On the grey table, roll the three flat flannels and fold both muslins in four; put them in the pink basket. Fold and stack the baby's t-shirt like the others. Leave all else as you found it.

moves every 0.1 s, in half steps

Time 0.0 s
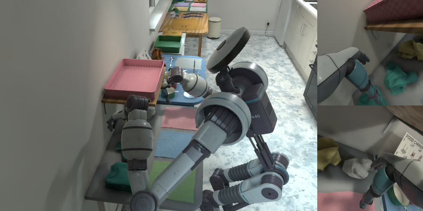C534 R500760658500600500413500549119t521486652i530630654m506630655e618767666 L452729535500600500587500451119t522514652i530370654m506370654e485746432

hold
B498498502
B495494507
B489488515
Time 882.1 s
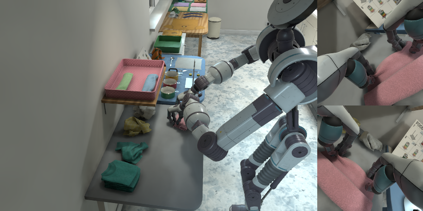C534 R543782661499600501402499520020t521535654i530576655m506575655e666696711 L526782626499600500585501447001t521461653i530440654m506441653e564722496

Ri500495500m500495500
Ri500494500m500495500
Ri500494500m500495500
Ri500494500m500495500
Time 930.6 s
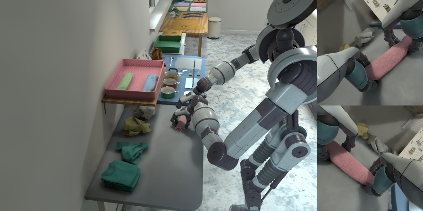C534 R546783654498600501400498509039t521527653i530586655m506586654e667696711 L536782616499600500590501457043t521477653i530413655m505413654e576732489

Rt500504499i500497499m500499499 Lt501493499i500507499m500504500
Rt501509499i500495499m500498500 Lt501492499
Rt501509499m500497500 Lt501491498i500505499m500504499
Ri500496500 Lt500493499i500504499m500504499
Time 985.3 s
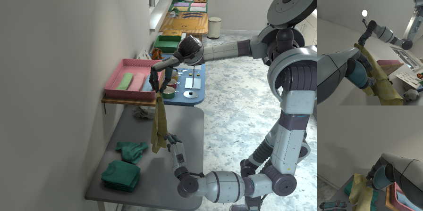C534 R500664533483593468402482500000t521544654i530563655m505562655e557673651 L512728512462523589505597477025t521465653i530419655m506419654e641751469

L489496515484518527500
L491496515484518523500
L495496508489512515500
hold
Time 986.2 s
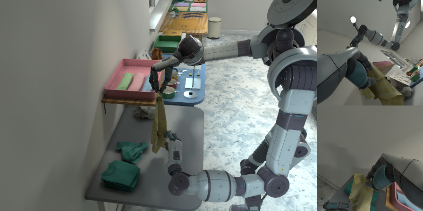C534 R499664533483593468402482499000t521544654i530563655m505562655e557673651 L510727514467526591489594469025t521465653i530419655m506419654e630749465

hold
hold
hold
L497502510
L493506521
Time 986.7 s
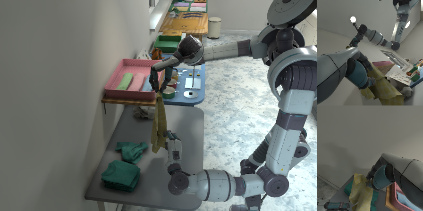C534 R500664533483593468402482499000t521544654i530563655m505562655e557673651 L510727516467526591489594469025t521465653i530419655m506419654e630749466

L490508527
L490508527
L490508527
L492508525
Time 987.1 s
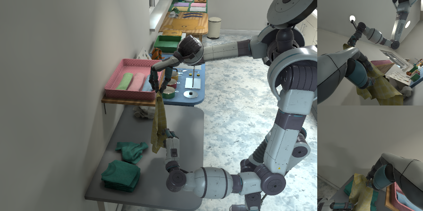C534 R499664533483593468402482500000t521544654i530563655m505562655e557673651 L508729521467526591489594469025t521465653i530419655m506419654e628750469

L492508525e494502506
L492506525
L492508527
L492506525
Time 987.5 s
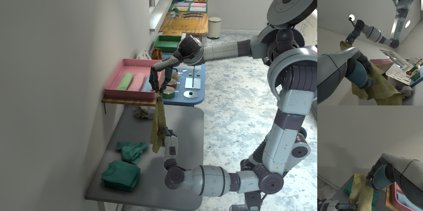C534 R499664533483593468402482499000t521544654i530563655m505562655e557673651 L506731527467526591489594469025t521465653i530419655m506419654e627750471

L493504517
hold
hold
hold
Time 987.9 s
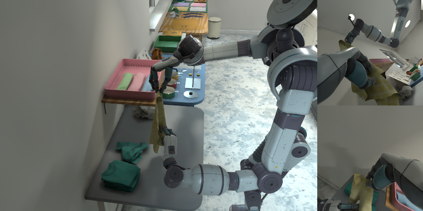C534 R499664533483593468402482499000t521544654i530563655m505562655e557673651 L505731528467526591489594469025t521465653i530419655m506419654e626750472

hold
hold
hold
hold
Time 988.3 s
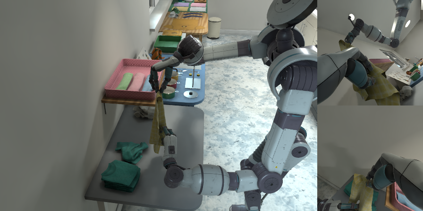C534 R499664533483593468402482499000t521544654i530563655m505562655e557673651 L505731528467526591489594469025t521465653i530419655m506419654e626750472

hold
hold
hold
hold
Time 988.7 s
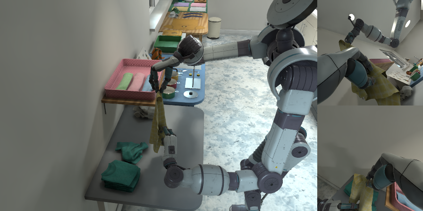C534 R499664533483593468402482499000t521544654i530563655m505562655e557673651 L505731528467526591489594469025t521465653i530419655m506419654e626750472

hold
hold
Lt500497500i500504500m500502500
Lt500495500i500506500m500505500
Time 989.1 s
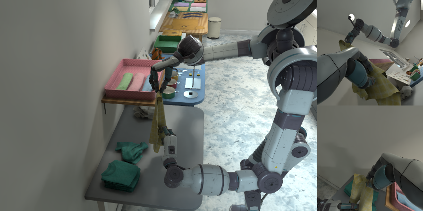C534 R499664533483593468402482499000t521544654i530563655m505562655e557673651 L505731528467526591489594469022t522463653i530421655m506420654e626750472

Lt500495500i500506500
Lt500495500i500506500m500505500
Lt500496500i500506500m500505500
Lt500495500i500506500m500505500
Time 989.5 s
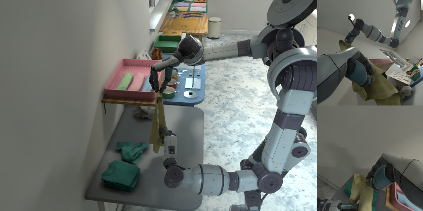C534 R499664533483593468402482499000t521544654i530563655m505562655e557673651 L505731528467526591489594469009t522457653i530429655m506427654e626750472

Lt500495500i500507500m500505500
Lt500495500i500507500m500505500
Lt500495500i500507499m500505500
Lt499495500i500506499m500505500
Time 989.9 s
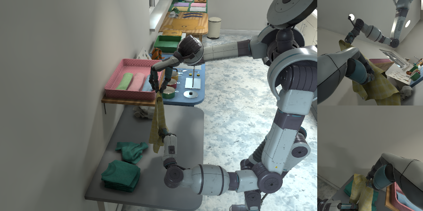C534 R499664533483593468402482499000t521544654i530563655m505562655e557673651 L505731528467526591489594469000t522452654i530436655m506433655e626750472

Lt499495500m500505500
Lt500493499m500505500
Lt501494498i500504498m500501499
Lt501489497i499507498m500502499
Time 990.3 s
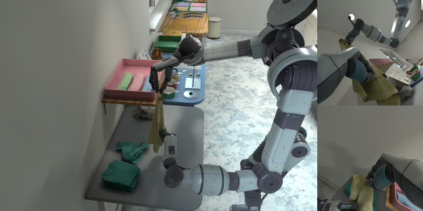C534 R499664533483593468402482499000t521544654i530563655m505562655e557673651 L505731528467526591489594469000t521451654i530438655m506437654e626750472

Lt501485495i499509497m500503498
hold
hold
hold
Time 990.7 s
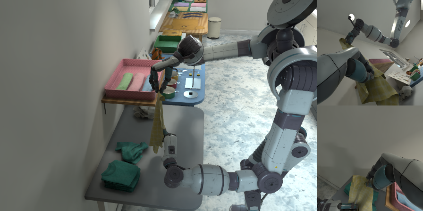C534 R499664533483593468402482499000t521544654i530563655m505562655e557673651 L505731528467526591489594469000t520449654i530437655m505438654e626750472

Lt502487496
hold
hold
hold
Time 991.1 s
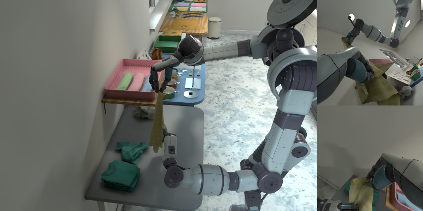C534 R499664533483593468402482499000t521544654i530563655m505562655e557673651 L505731528467526591489594469000t521449654i530437655m505438654e626750472

hold
hold
hold
hold
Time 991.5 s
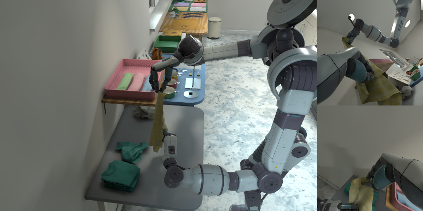C534 R499664533483593468402482499000t521544654i530563655m505562655e557673651 L505731528467526591489594469000t521449654i530437655m505438654e626750472

hold
hold
hold
hold
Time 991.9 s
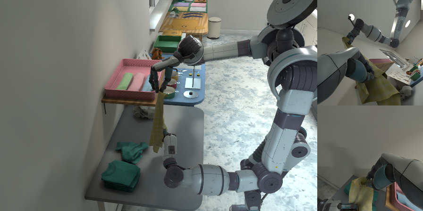C534 R499664533483593468402482499000t521544654i530563655m505562655e557673651 L505731528467526591489594469000t521449654i530437655m505438654e626750472

hold
hold
hold
hold
R504502506498498500500 L503488484495496488500
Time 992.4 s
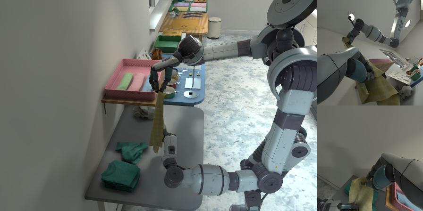C534 R499664533483593468402482499000t521544654i530563655m505562655e557673651 L505731528467527591489594468000t521449654i530437655m505438654e626750472

R509506513496494500500 L504476470491492479500
R513508517496492500500 L505468460488490475500
R515506515496492500500 L505468462488490473500
R513506517496494500500 L505468462488490473500
